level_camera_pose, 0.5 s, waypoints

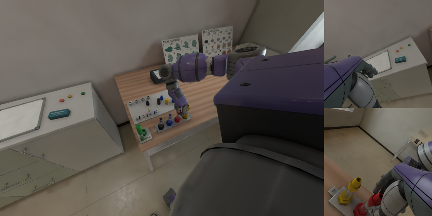R 97 474 382, 0 100 0, 55 0 -84, 28, tips 15 26 125, 23 68 126, 7 68 126, -10 40 66. L -468 131 17, 0 100 0, 71 0 -71, 96, tips 15 12 123, 21 -106 124, 4 -106 125, -13 -107 122. Base. Head -45 50. Camera 576, 0 77 64, 100 0 0
R524619345500600500555500416028t500500500i500500500m500500500r500500500 L383533254500600500571500429096t500500500i500500500m500500500r500500500 B500500500 E500500

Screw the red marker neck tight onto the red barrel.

R524619345500600500520500402005t500509498i500492499m500489499
